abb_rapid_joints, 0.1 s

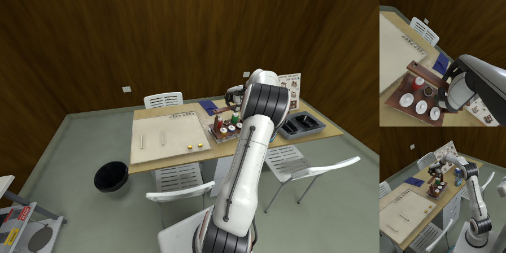R joints 46 35 76 21 54 -77, 631 -445 205, 0 1 -100, 100 -5 0, 12, tips 25 43 154, 25 88 156, 9 64 89, -14 61 79, -31 59 72. Torso joints 473. Base. Head -24 43. Camera 17 121 794, 66 -29 -69, -40 -91 0
MoveAbsJ [46.5,35.4,75.7,20.8,53.9,-77.2], vmax, fine, tool0;
g_MoveTo 11.8;
Set_thumb [24.8,43.1,154.4];
Set_index [24.8,88.4,156.5];
Set_middle [8.8,63.9,88.9];
Set_ring [-14.2,61.0,79.5];
Set_little [-31.0,59.2,72.0];
Set_torso [472.9];
Set_base [0.0,0.0,0.0];
Set_head [-23.9,43.5];

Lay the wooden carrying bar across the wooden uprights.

MoveAbsJ [47.0,34.7,77.4,23.6,52.9,-79.7], vmax, fine, tool0;
g_MoveTo 0.0;
Set_thumb [26.4,57.6,148.9];
Set_index [27.2,74.3,150.1];
Set_ring [-14.4,61.4,79.1];
Set_little [-30.2,58.6,72.8];
Set_base [-0.1,0.1,0.0];
Set_head [-24.0,43.5];
